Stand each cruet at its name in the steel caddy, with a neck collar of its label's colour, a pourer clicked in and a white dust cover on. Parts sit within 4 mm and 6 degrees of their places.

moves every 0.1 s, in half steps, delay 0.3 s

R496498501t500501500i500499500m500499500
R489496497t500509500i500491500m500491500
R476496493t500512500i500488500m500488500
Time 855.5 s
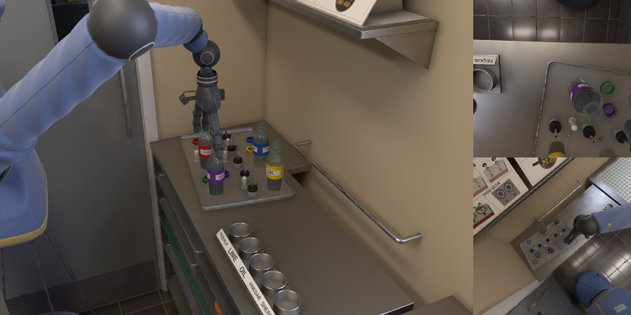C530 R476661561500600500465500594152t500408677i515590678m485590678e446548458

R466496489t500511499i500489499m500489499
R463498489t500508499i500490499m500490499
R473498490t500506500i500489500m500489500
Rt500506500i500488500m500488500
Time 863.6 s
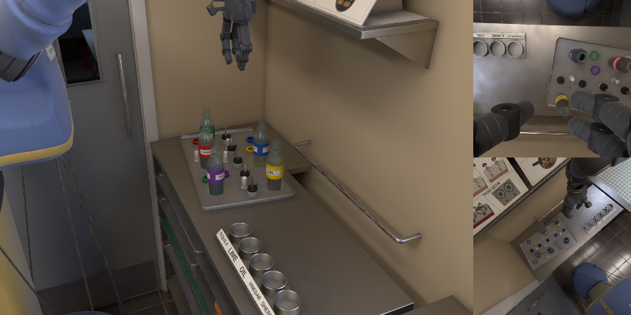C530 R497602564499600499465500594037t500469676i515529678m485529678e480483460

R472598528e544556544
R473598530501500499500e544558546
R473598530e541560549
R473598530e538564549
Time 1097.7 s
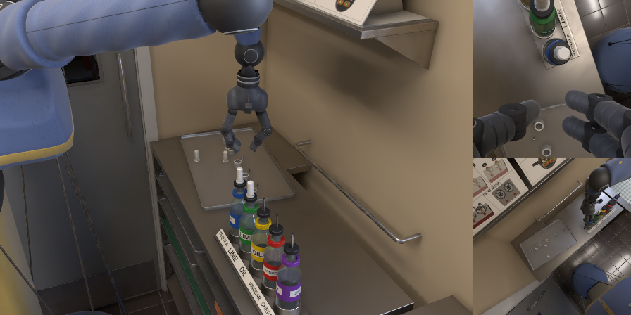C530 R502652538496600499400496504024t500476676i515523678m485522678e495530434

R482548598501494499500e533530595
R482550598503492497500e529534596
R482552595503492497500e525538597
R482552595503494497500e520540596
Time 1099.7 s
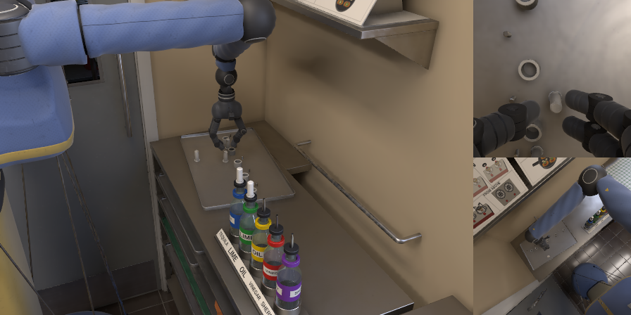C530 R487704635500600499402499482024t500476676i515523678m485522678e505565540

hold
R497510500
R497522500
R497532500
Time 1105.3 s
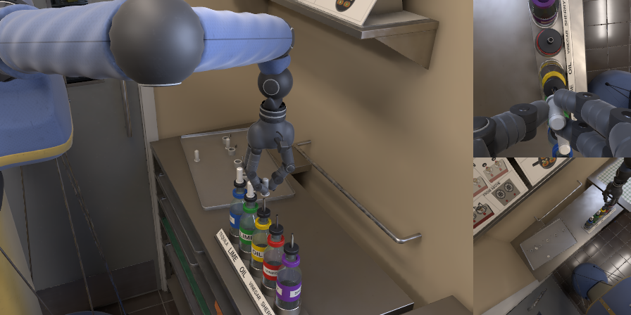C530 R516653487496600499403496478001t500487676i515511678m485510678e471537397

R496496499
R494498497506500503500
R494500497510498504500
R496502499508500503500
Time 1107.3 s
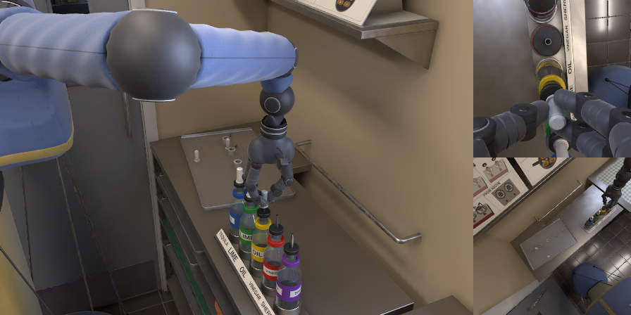C530 R515662487493600503403494478001t500487676i515511678m485510678e469541395

R497508503
R497506503t500506498m500493497
R497504503
R497504500
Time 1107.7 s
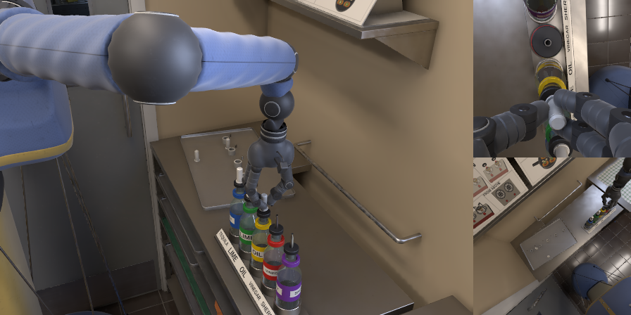C530 R515664487494600504403494478001t500487676i515511678m485510678e470542395

R497504500
hold
R497496500
hold
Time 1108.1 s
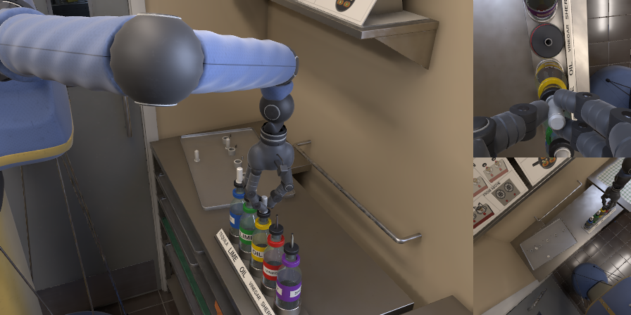C530 R515666487493600504403494478001t500486677i515510678m485510678e470543395

hold
R497498503
hold
hold
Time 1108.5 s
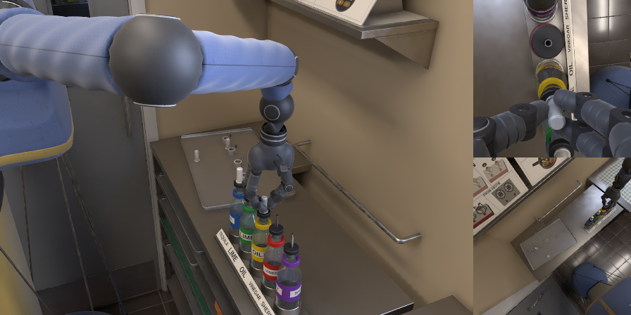C530 R515665486494600504403495478001t500486677i515510678m485510678e470543395

Rt500505498i500497499m500495498
R497496500t500502499i500498499m500498499
Rt500499500i500501500m500501500
R496496501t500499500i500502500m500501500
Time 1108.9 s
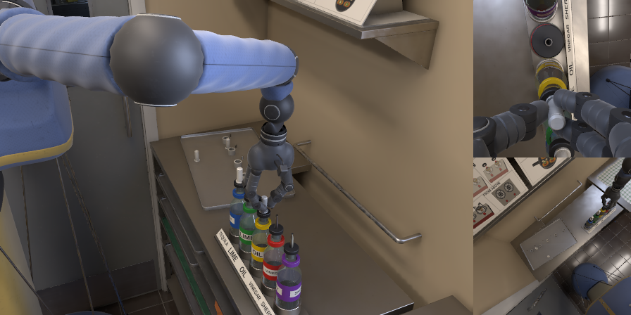C530 R515665487494600504403495478001t500486677i515510678m485510678e470543395

R497496503t500498500i500503500m500503500
Rt500496500i500504500m500504500
Rt500491500i500509500m500511500
Rt500493500i500509500
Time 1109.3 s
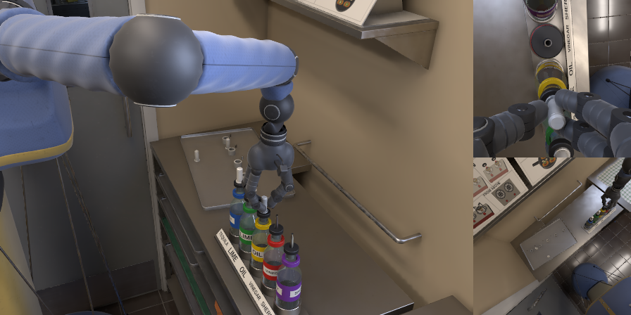C530 R515665487494600504403495478005t500485677i515512678m485511678e470543395

Ri500506500
Rm500502500
R496486501
R496464501
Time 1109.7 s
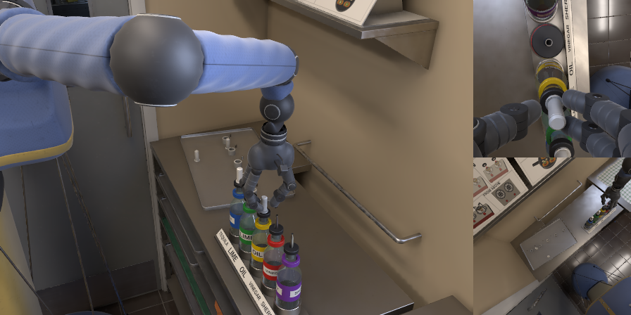C530 R515665487494600504403495478022t500477677i515521678m485521678e470543395

R493444513
R485434533
R476440558500498500500e517468525
R468452584499498499500e533462544
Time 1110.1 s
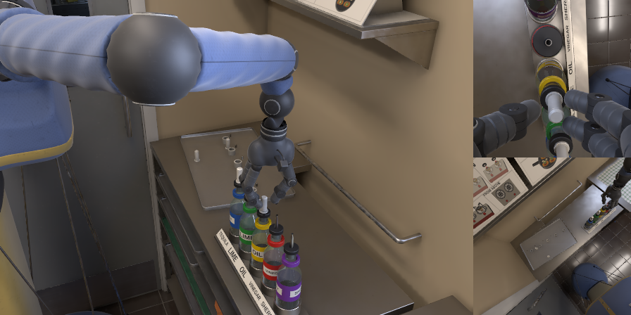C530 R515661487494600504403495478023t500476677i515522678m485522678e469542394

R461470599e546464562
R459484606e551470570
R459496606500500500500e553478575
R458510605e554484579
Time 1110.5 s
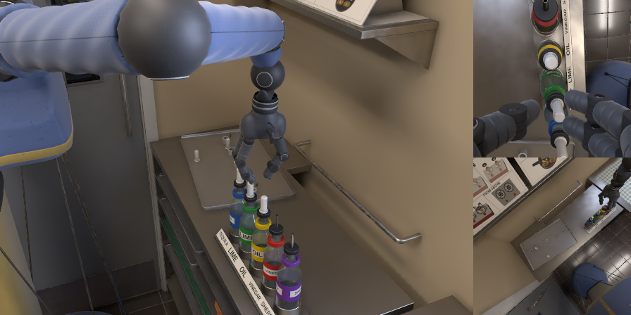C530 R510650500495600503403496477023t500476677i515522678m485522678e473535400

R459520603501498499500
R458528602
R458534602
R459538601501500499500e551514602
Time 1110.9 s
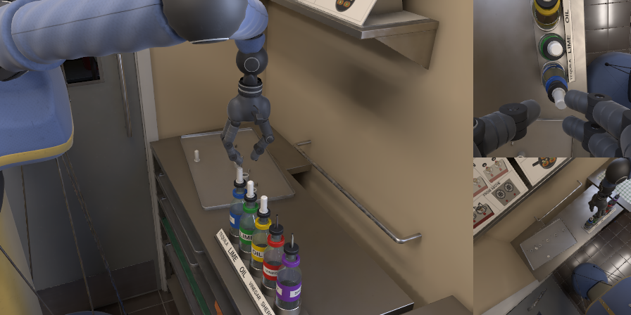C530 R502651522495600502403496477023t500476677i515522678m485522678e485529417

R461542599e547512603
R462542598501500499500
R462544598501498499500
R462544595
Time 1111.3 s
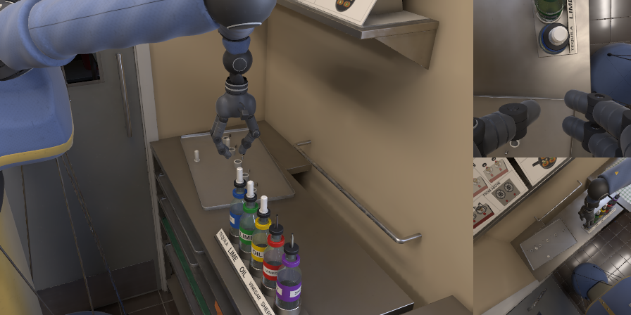C530 R494659543496600502403497476023t500476677i515522678m485522678e497529439

R461546596500500497500e533532609
R462544598e526530616
R459544598e520532613
R461544596501498499500e515538607
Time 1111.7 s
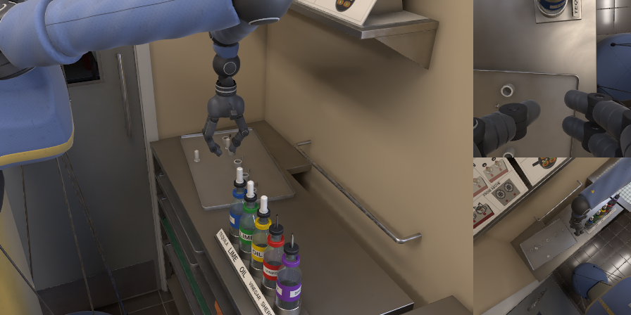C530 R487668563497600501403497475023t500476677i515522678m485522678e506534463

R461544596e510542606
R462544595e503542607
R461546596500500497500e501546610
R462546598e495546610
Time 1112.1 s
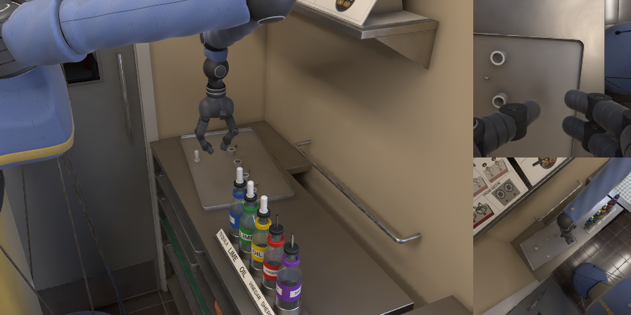C530 R479678583498600501403498475023t500476677i515522678m485522678e511540489

R462544598
R461544596501498499500
R461544596
R462544595500498497500e475542602
